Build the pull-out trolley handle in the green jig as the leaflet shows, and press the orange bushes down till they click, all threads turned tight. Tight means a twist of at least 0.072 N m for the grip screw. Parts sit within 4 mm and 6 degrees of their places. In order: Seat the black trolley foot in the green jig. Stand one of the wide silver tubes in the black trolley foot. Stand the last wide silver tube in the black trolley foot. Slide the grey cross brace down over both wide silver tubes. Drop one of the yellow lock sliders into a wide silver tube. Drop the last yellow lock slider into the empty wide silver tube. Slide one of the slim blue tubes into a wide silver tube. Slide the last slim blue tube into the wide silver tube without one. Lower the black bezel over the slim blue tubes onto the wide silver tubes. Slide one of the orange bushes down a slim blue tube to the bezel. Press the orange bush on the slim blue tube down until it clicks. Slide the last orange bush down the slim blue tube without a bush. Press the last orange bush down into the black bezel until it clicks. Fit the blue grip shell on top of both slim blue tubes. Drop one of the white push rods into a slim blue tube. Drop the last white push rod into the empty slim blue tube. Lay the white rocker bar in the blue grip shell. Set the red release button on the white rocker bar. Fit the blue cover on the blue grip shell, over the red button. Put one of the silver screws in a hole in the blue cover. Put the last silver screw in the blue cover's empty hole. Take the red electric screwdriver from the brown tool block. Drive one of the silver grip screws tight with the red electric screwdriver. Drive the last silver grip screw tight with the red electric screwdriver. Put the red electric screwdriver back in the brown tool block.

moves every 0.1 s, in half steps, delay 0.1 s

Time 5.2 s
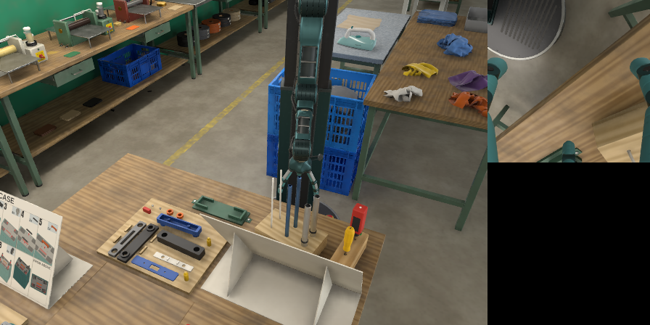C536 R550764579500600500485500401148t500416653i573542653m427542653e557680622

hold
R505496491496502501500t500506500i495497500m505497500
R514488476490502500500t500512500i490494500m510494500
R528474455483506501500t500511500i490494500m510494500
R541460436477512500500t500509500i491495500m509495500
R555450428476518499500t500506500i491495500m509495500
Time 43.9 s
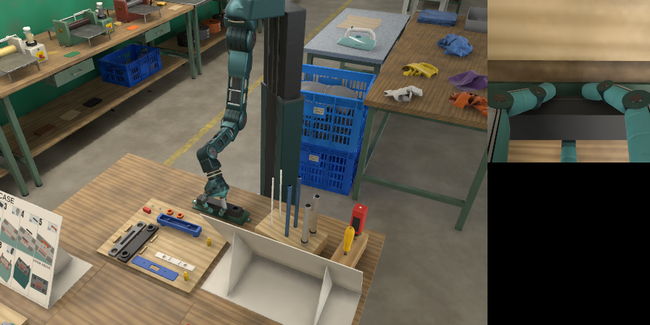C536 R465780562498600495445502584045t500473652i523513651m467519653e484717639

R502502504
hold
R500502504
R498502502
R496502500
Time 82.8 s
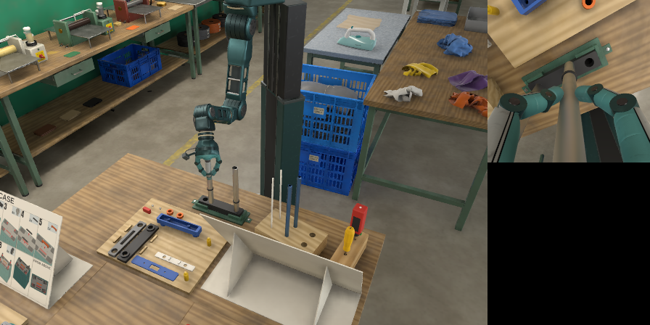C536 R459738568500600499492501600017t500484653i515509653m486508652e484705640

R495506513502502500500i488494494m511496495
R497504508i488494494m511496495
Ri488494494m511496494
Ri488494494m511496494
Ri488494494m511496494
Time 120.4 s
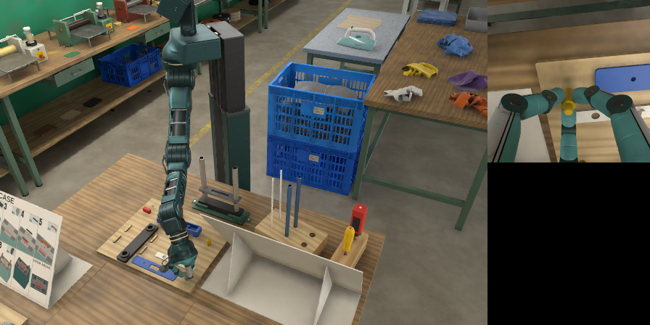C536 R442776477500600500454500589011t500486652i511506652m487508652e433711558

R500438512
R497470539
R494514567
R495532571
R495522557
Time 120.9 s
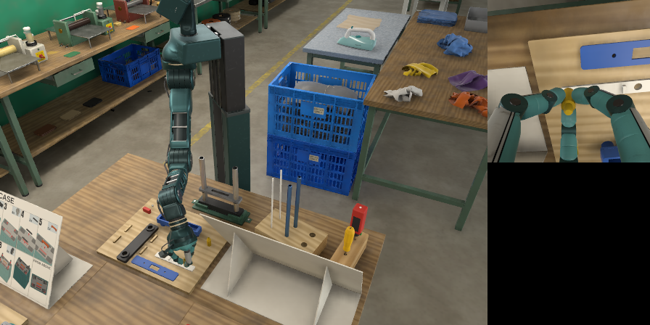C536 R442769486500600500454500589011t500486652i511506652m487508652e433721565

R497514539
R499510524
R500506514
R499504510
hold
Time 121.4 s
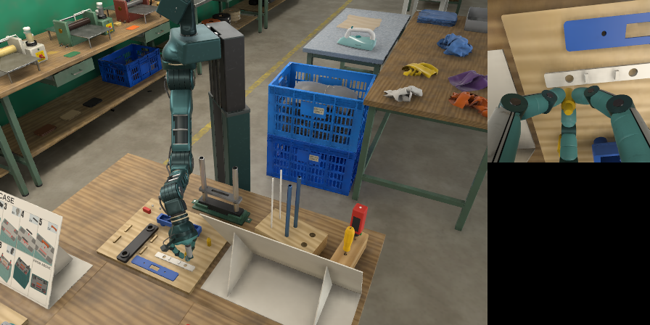C536 R441772494500600500454500589011t500486652i511506652m487508652e432729574

hold
hold
R500498500
R500494500
R500484500e500486500
R500474500e500474500
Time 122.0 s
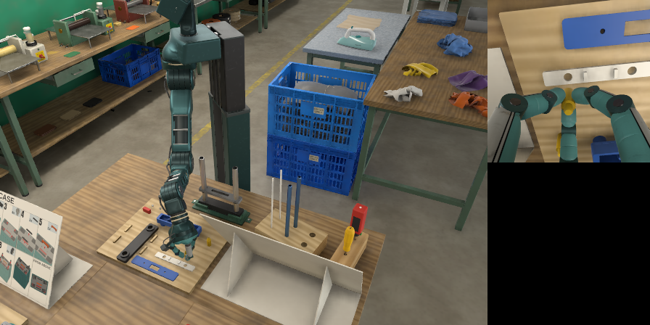C536 R441772494500600500454500589011t500486652i511506652m487508652e432730574

R500464500e500462502
R500458500e500458500
R500446500e500454498
R500448500e500456498
R500454500e500458500
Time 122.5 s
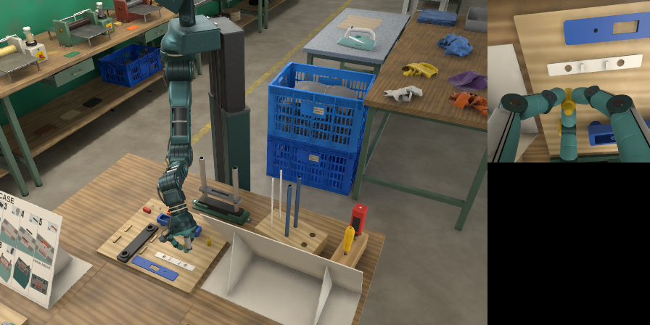C536 R441761494500600500454500589011t500486652i511506652m487508652e432720574

R500458500e500458500
R500456500e500458500
R500458500e500458502
R500458500e500458502
R500460502e500458502
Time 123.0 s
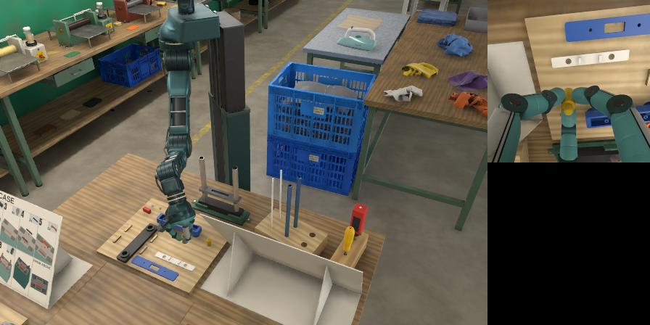C536 R441749494500600500454500589011t500486652i511506652m487508652e432709574

R500458500i487493493m513491492e500458502
R500458500e500458502
R500460500e500458502
R500458500m513491492e500458502
R500456500m513491492e500458500
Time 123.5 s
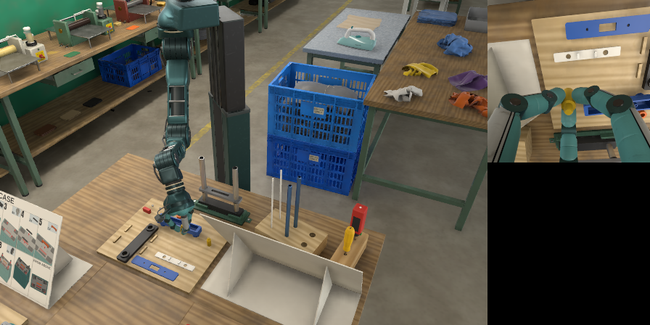C536 R441739494500600500454500589011t500486652i511507652m487507652e432698574

R500458500m513491492e500460500
R500460500m513491492e500460502
R500462500m513491492e500460502
R500458500m513491492e500460502
R500458500m513491492e500460502
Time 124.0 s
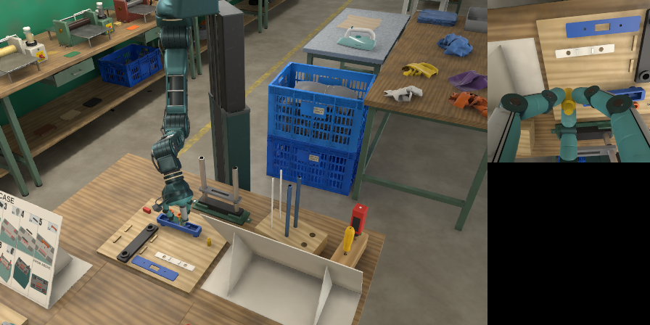C536 R441728494500600500454500589011t500486652i511507652m487507652e432688574

R500458500m513491492e500460502
R498462500m513491492e500460502
R498464500m513491492e500460502
R500470502m513491492e500460504
R500480502m513491492e500472504
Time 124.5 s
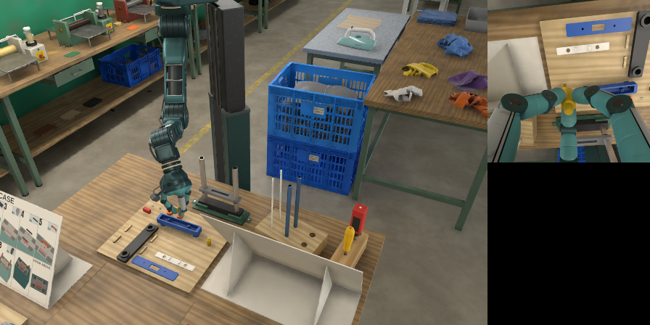C536 R441718494500600500454500589011t500486652i511507652m487507652e432677574

Rm513491492
Rm513491492
Rm513491492
R500498498m513491492
Rm513491492
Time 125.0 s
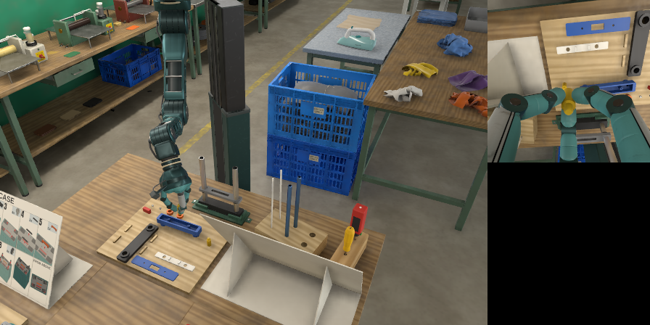C536 R441716494500600500454500589011t500486652i511507652m487507652e432674574

R502498502m513491492
R512498515500498500500m513491492
R524498531500494500500m513491492
R541498553500488500500m513491492
R555498570500484500500m513491492
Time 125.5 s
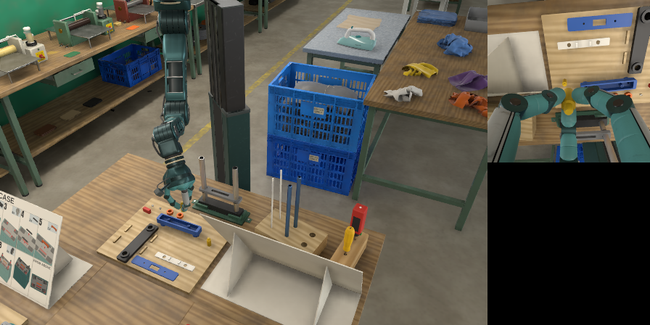C536 R445716498500600500452500587011t500486652i511507652m487507652e433675576

R563498581500480500500m513491492
R561498585500478500500m512491492
R560498589502478500500m512491492
R558498590502478500500m512491492
R556498590502476500500m512491492
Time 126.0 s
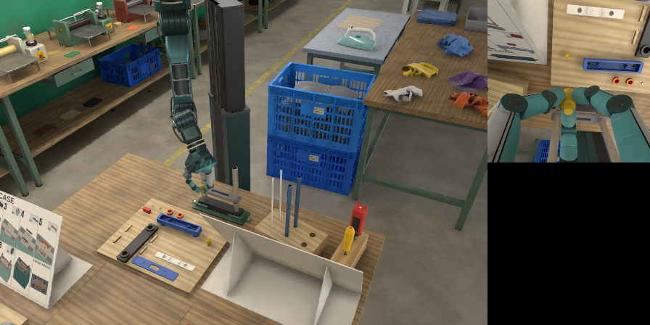C536 R460716520500600499436500577011t500486652i511507652m487507652e438685591

R554498592502476500500m512491492
R552498594502474498500m512490492
R550498594502474498500m512490493
R546498593502472500500m512490493
R543498587502474500500m512490493
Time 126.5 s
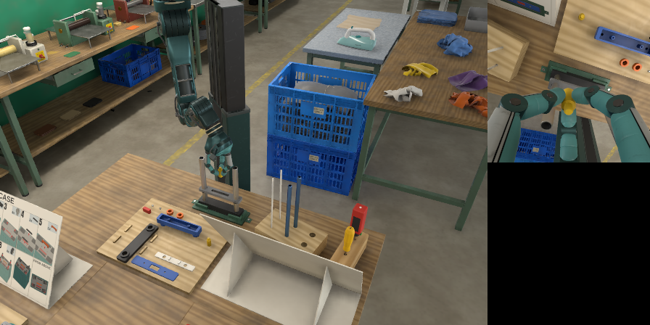C536 R474715544500600499421501561011t500486652i511507652m487507652e440691607

R535498572502478500500m512490492
R527498555500482500500m512490492
R517498536500486500500m512490492
R511498523502492500500m512490492
R508500513502496500500m512490492
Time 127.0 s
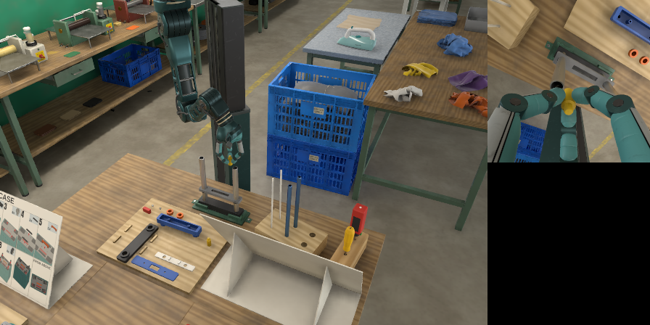C536 R481714559500600499411500546011t500486652i511507652m487507652e439693616

R505500507502496500500m512490492
R502500504m512490492
Rm512490492
Rm512490492
Rm512490492
R502500500m512490492
R511506493m512490492
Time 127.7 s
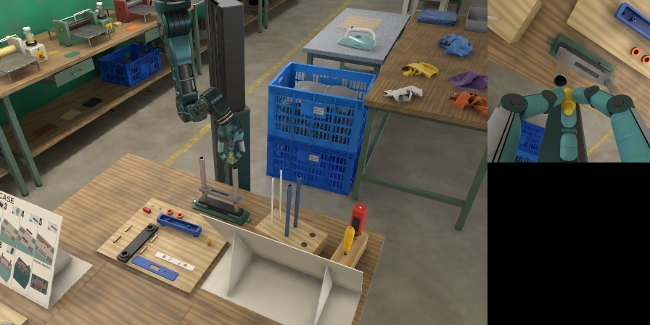C536 R482715561500600500410500544011t500486652i511507652m487507652e439693616

R520514485498500500500m512490493
R516518486m512490493
R507518493m512490493
R502516498m512490492
R500514500m512490492
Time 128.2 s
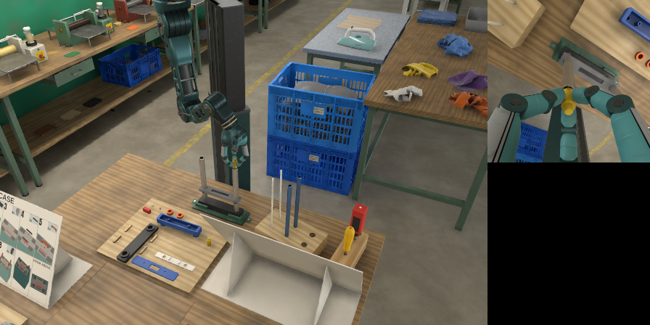C536 R485718558499600500410500544011t500486652i511507652m487507652e440693616

R500512500m512490492
R500510500m512490492
R500506500m512490492
Rm512490493
Rm512490493
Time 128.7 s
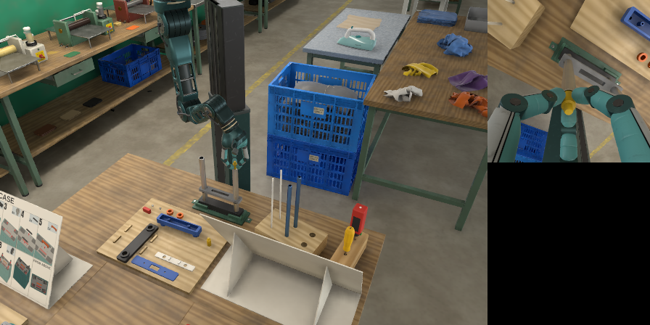C536 R485721558500600499410500545011t500486652i511507652m487507652e439693617

Rm512490493
Rt500507497i490494495m509492495
Rt500502499i497498498m503497498
Rt500499500i501500500m499500500
Rt500499500
Rt500498500i501501500m499501500
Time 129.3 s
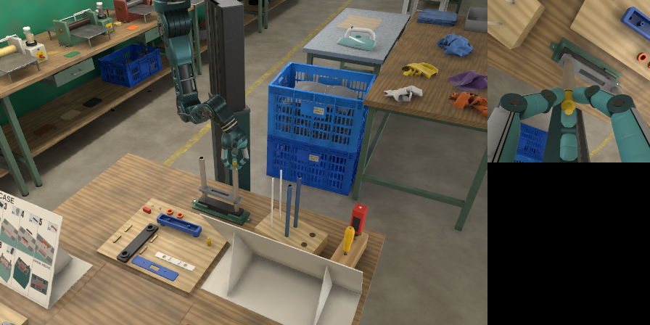C536 R485721558500600499410500545014t500485652i513507653m486508652e439693617

Rt500498500i502501500m498501500
Rt500495500i506504500m495503500
Rt500494500i507504500m495503500
hold
hold
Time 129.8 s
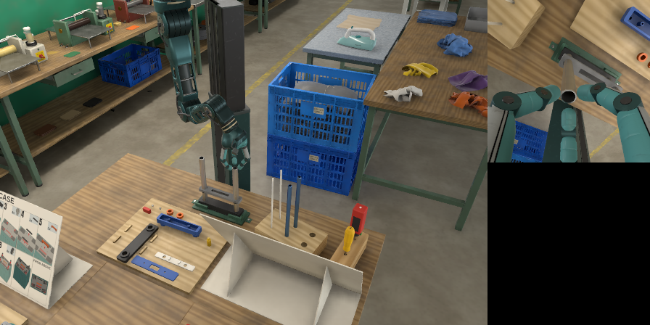C536 R485721558500600499410500545026t500479652i519511653m481511652e439693617

Rt500499500
hold
hold
R500480500500502500500i499499500m501500500
R497464492500504500500t500501500
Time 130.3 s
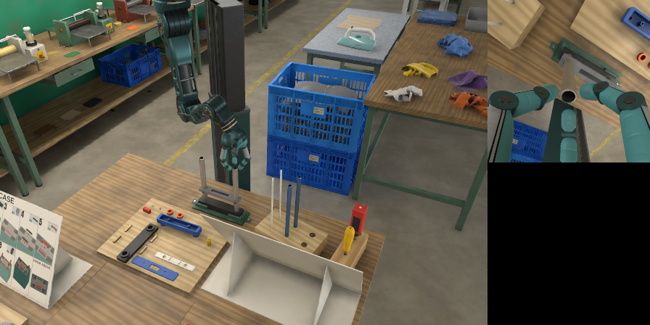C536 R485721558500600500410500545030t500477652i520512653m480512652e439693617

R487476463500514498500
R475506433500526500500
R467542417500532500500
R463564418500532500500
R458580425500532500500
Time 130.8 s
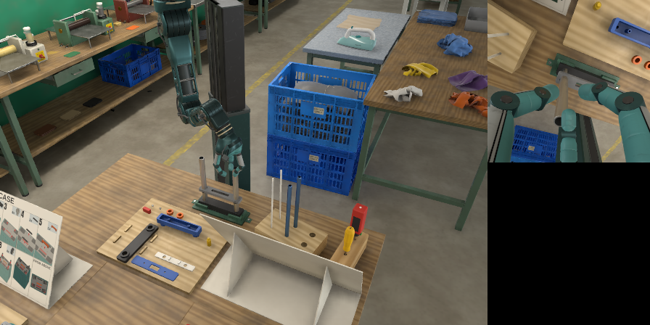C536 R480722545500600500420500560028t500478652i519511653m481511652e441692610

R457582427498532500500
R455584431498530500500
R454586435498530500500
R452590440498528500500
R455592445498526500500
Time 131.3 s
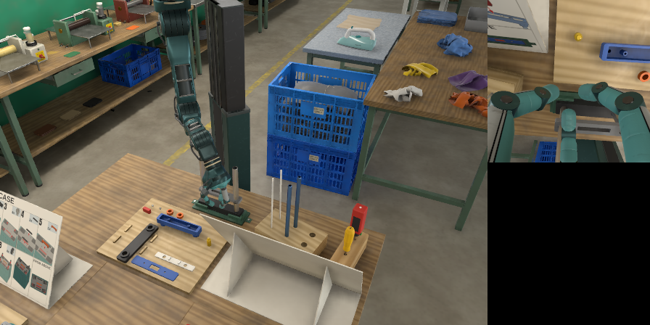C536 R469743527500600501440499580027t500478652i519511653m481511652e439690604

R462586454498522500500
R470576468496518500500
R482560482496512500500
R491540491498506500500
R496526497
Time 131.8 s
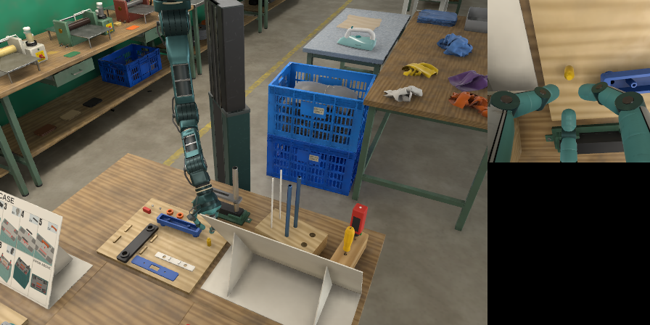C536 R461762518500600500453500588027t500478652i519511653m481511652e439687596

R498516498498502500500
R500510502
hold
hold
hold
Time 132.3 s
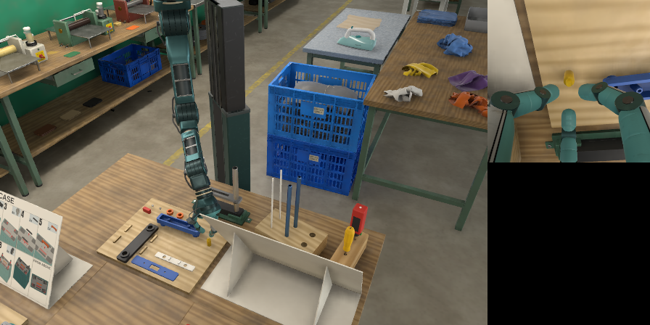C536 R460765518500600500454500589027t500478652i519511653m481511652e439686595

R498514496
R495530495
R495542495
R500546496
R500538498
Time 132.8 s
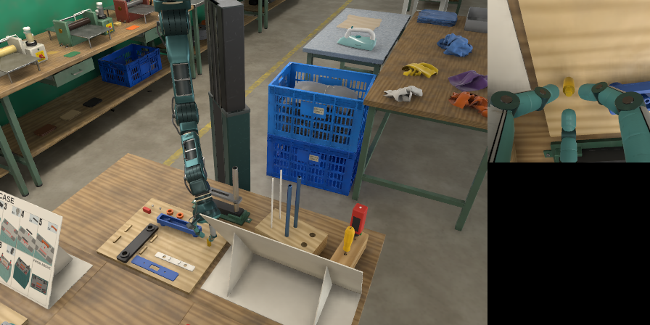C536 R460772517500600500454500589027t500478652i519511653m481511652e439685591

R500526500
R498516500
R498512500
R500506500
hold
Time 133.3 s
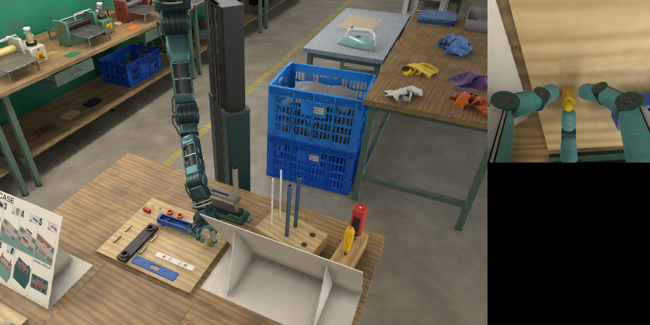C536 R460778517500600500454500589027t500478652i519511653m481511652e441681585

hold
R500500500
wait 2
Rt500502500i497498500m502499500
Rt500505500i495497500m504498500
Ri495497500m504498500
Rt500505500i495497500m504498500
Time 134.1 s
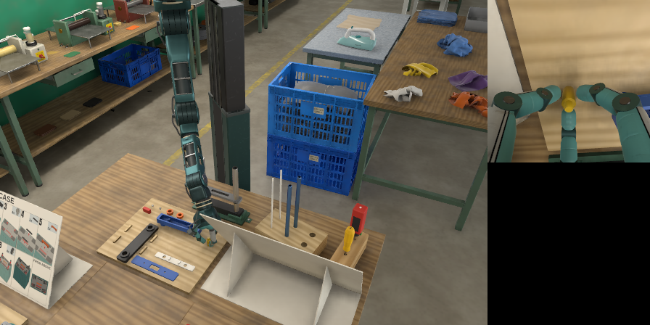C536 R460778517500600500454500589021t500481652i516509653m483510652e441681584

Rt500505500i495497500m504497500
Rt500505500i495497499m504497500
Rt500501500i498499499m501499500
Rt500504498i493496496m506497497
Rt500508495i488493493m511494493
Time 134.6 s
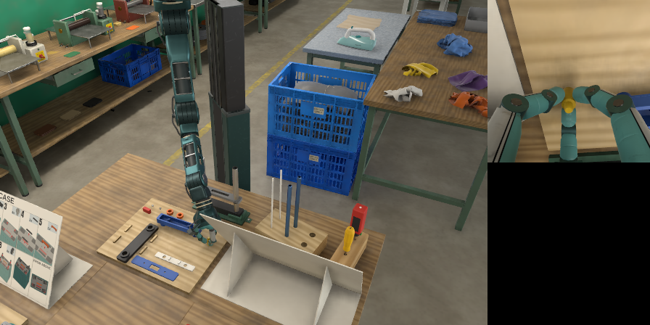C536 R460778516500600500454500589014t500485653i512507653m486508653e441681584

Rt500511494i485492491m514492491
hold
hold
R500482500m513493493
R498460500
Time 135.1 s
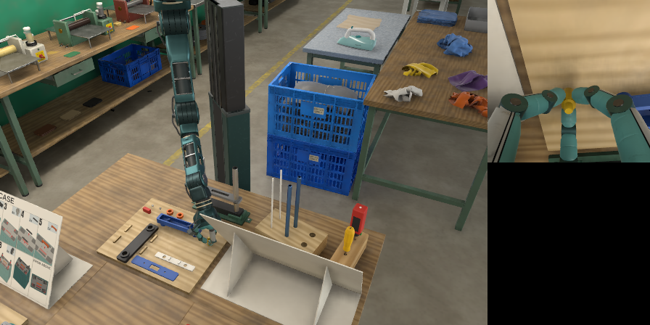C536 R460777517500600500454500589011t500487652i511507652m487508652e441681584

R478436505500498500500
R455422510500496500500
R431422515
R417430516
R407436518502500500500
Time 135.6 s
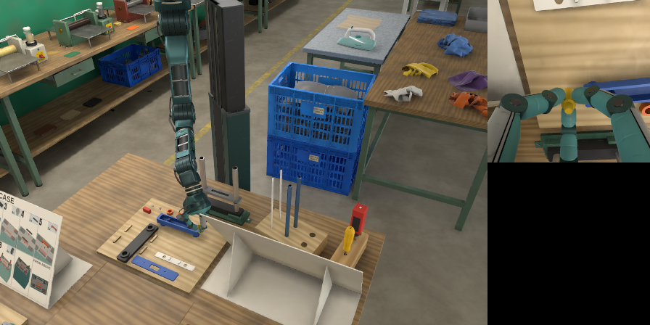C536 R450760519500600499453501588011t500487652i511507652m487508652e435688598

R403440516
R401442516
R401444514
R401446514
R399446515
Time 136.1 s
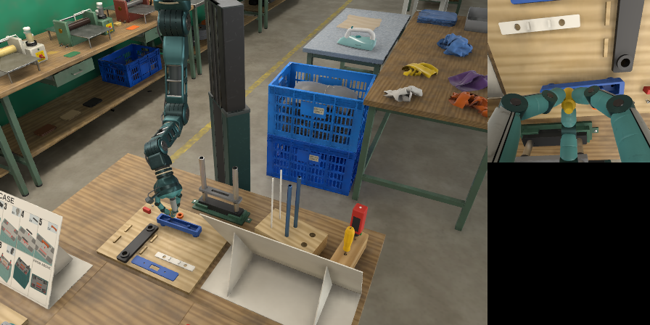C536 R425745523500600499453501588011t500487652i511507652m487508652e428690604

R399448515
R399448513
R399448511
R399450513
R399452513
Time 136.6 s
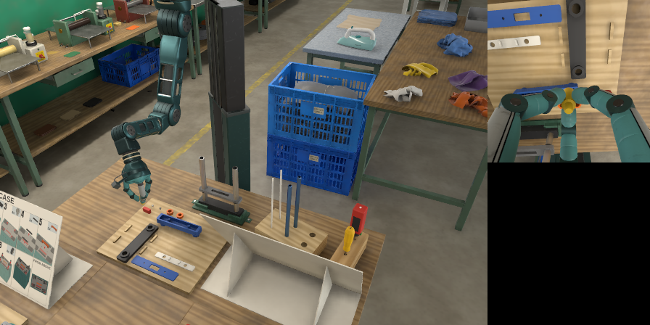C536 R399731526500600499453501588011t500487652i511507652m487508652e418689601

R399452513
R397452513
R397454513
R395456513502502500500
R399458513
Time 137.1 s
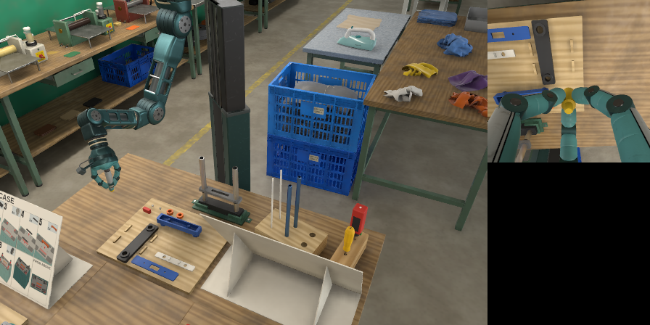C536 R372719530500600500453501588011t500487652i511507652m487508652e404683596

R413464513
R429472511
R451482508500502502500
R468488504
R482492502
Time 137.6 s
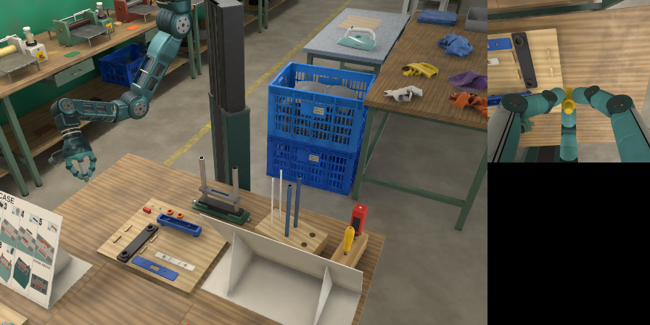C536 R353712533501600500454500589011t500487652i511507652m487508652e391674592

R486494502
hold
R498500500
hold
hold
B498500500
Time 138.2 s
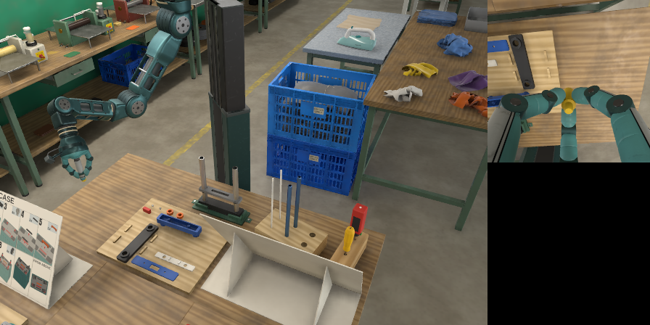C536 R351711533500600500454500589011t500487652i511507652m487508652e389673591

B493500500
B484500500
B474500500
B465500500
B456500500
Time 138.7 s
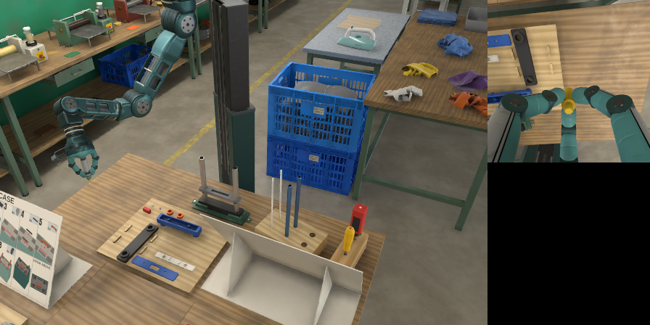C536 R357711536500600500454500589011t500487652i511507652m487508652e394673594

B449500501
B442500501
B437500501
B432500500
B430500501
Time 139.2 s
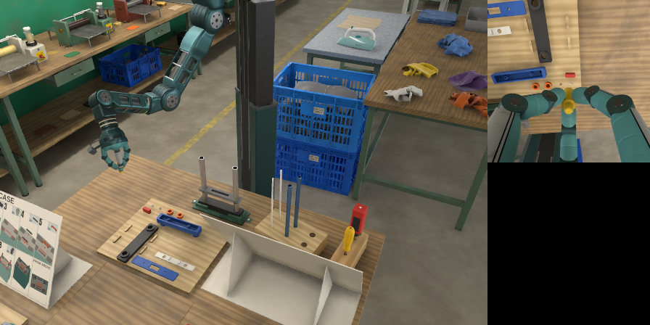C536 R384711547500600500454500589011t500487652i511507652m487508652e419673604

B428500501
B427500501
B427500500
B429500501
B432500501
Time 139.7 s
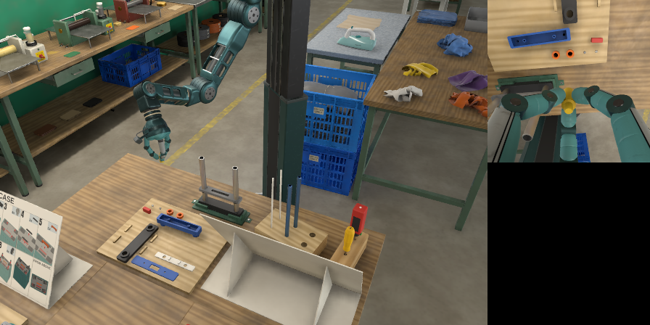C536 R419711562500600500454500589011t500487652i511507652m487508652e454673619

B437500501
B442500500
B448500500
B456500500
B464500501
